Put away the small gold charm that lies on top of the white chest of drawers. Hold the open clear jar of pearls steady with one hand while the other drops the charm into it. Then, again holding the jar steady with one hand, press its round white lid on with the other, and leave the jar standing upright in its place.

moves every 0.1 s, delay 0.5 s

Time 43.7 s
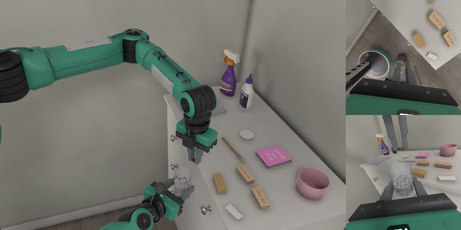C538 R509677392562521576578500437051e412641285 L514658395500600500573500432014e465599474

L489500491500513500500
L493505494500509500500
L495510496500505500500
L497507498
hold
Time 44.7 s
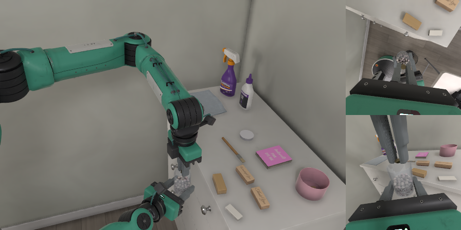C538 R509677392562521576578500437051e412641285 L506662388500600500544500410014e467601472

hold
L501495502
L505488507
L513486516
L523491527
L529498535500500499505e494495508
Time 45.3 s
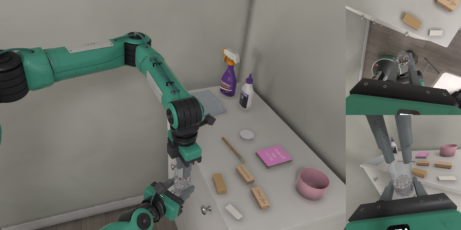C538 R509677392562521576578500437051e412641285 L506662388500600500544500410028e467601472

L531503539501500499500
L532507539502500498507
L532511537502500496500
L532512537502500495507
L531512538502500496500
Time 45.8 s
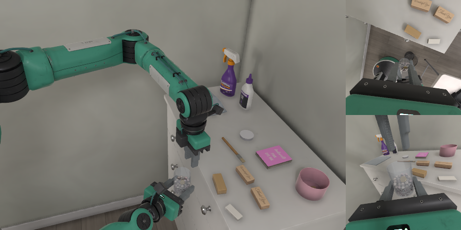C538 R509677392562521576578500437051e412641285 L516658398500600500544500410033e464599476

L532512538502500496507
L532512537502500495500
L532512537502500495508e505501495
L531512537502500495500
L532511537503500495507
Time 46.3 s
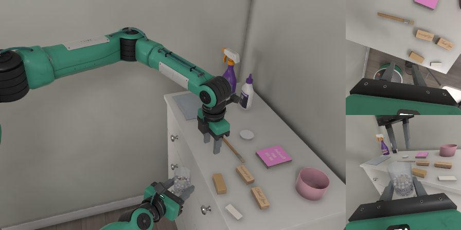C538 R509677392562521576578500437051e412641285 L534664419505600503544500410047e461600479

L532512537503500496500
L532512536502500496507
L531512536502500495500
L529513535502500495504
L527516532
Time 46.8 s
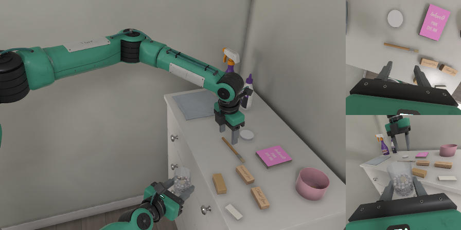C538 R509677392562521576578500437051e412641285 L550671437512599506544500410069e462601478

L521516525501500498500
L514514516501500498500
L507509508
hold
hold
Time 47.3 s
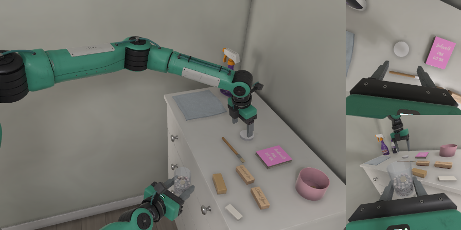C538 R509677392562521576578500437051e412641285 L569679458519598509544500410080e468606469

hold
hold
hold
hold
hold
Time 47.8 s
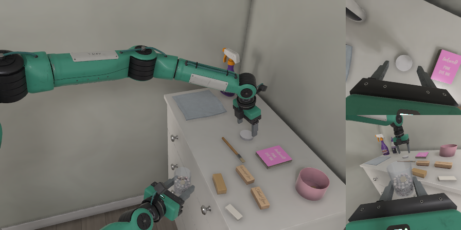C538 R509677392562521576578500437051e412641285 L574684463520597510544500410080e471610463

L498498499
hold
hold
hold
hold
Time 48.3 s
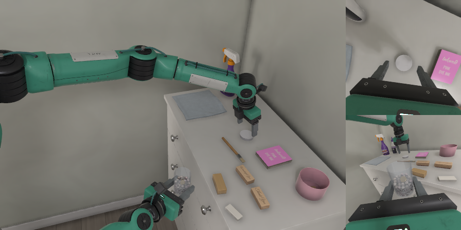C538 R509677392562521576578500437051e412641285 L574684463520597510544500410080e471610463

hold
L499506498
L500513497500500500492
L500517498
L500515499e507508482
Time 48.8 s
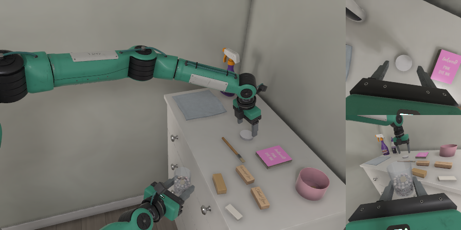C538 R509677392562521576578500437051e412641285 L574684463520597510544500410080e471610463

L498512499
L498506499
L497503499
hold
L497498500500500500460
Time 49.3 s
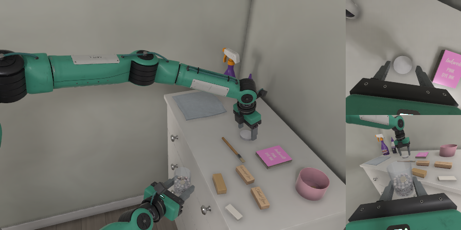C538 R509677392562521576578500437051e412641285 L575690462520598510544500410072e473612460

L497498500500500500460
L497498500500500500460
L497498500501500500490
L497498500501500500490
L498498499500500500490
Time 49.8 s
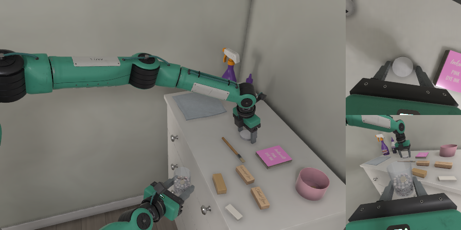C538 R509677392562521576578500437051e412641285 L575693462520598509544500410069e474614457

hold
hold
L497498499
hold
hold
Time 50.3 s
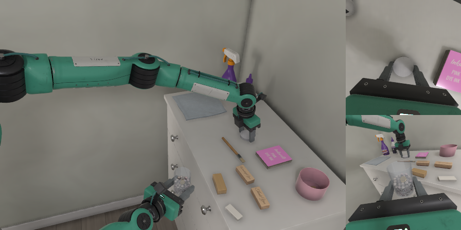C538 R509677392562521576578500437051e412641285 L575693462520598510544500410055e474614457

hold
hold
L497498500
L496498500
hold
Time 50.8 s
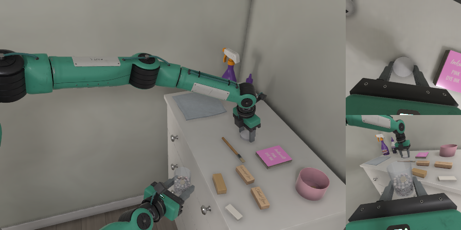C538 R509677392562521576578500437051e412641285 L575693462520598510544500410055e474614457

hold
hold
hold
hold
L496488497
